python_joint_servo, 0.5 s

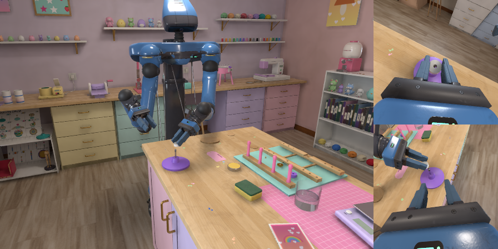R joints 34 22 123 48 -106 148, 554 -341 178, 71 39 -59, 48 -87 0, 44. L joints -29 44 69 35 -70 141, 659 -234 122, 29 -76 -58, -93 -36 1, 30. Torso joints 511. Base. Camera 1719 -575 594, -89 33 -33, 35 94 -1
right.servo_j([0.592, 0.376, 2.152, 0.845, -1.843, 2.581])
right.gripper.move(0.044)
left.servo_j([-0.498, 0.769, 1.206, 0.604, -1.220, 2.458])
left.gripper.move(0.030)
torso.move(0.511)
base.move(0.000, 0.000, 0.000)

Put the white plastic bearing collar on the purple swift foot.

left.servo_j([-0.505, 0.756, 1.125, 0.650, -1.110, 2.391])
left.gripper.move(0.000)
